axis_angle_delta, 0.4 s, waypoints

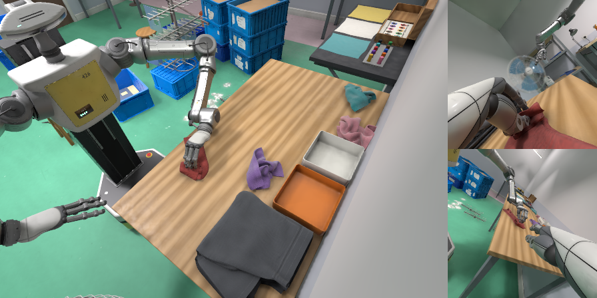R 509 -349 920, 7 20 -98, 32 92 21, 39, tips 30 105 101, 29 155 104, 5 166 110, -18 153 110. L 604 67 834, 22 -65 -73, -23 69 -68, 5, tips 17 -40 134, 25 -61 136, 7 -62 136, -11 -57 132. Base. Camera 1083 -253 1601, -42 47 -78, 80 60 -7

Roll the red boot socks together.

right position: 0.0 0.0 0.0; gripper: 4.0; thumb: 0.0 -0.1 0.1; index: 0.0 0.0 0.0; middle: 0.0 0.0 0.0; ring: 0.0 0.3 -0.4
left position: 0.0 0.0 0.0; rotation: 0.65 -0.71 -0.28 0.1; gripper: 2.1; thumb: -0.1 0.8 0.1; index: 0.0 -0.8 0.0; middle: 0.0 -0.6 0.0; ring: 0.0 -1.0 -0.1
base: 0.0 0.0 0.0
